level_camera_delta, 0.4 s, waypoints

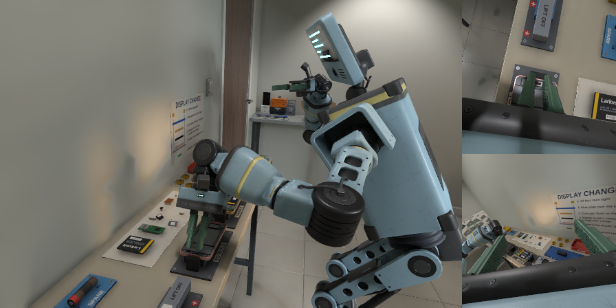R 220 91 1217, -88 7 -46, -45 11 88, 110. L -68 397 567, -14 85 -51, -97 0 25, 13. Base. Camera 459, 1 30 95, 100 -4 0

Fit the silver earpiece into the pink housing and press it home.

R500500500 L500503501500500500497 B500500500
